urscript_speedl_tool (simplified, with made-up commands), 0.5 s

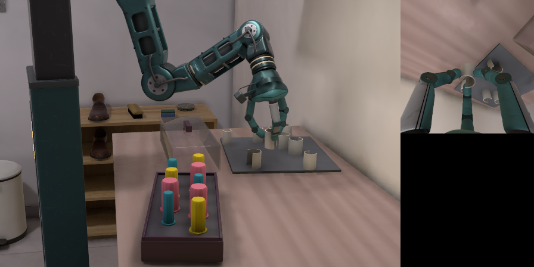R 181 366 1227, 15 99 7, -18 -4 98, 28, tips 0 -23 152, 20 11 152, -20 11 152. Base. Camera 1279, 0 29 96, 100 -1 0

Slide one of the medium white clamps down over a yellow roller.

speedl(in_tool([0.135, -0.195, -0.054, 0.07, -0.01, 0.39]), a=5)
rq_move(232)
set_thumb([0.000, 0.000, 0.000])
set_index([0.000, 0.000, 0.000])
set_middle([0.000, 0.000, 0.000])
set_base([0.000, 0.000, 0.000])
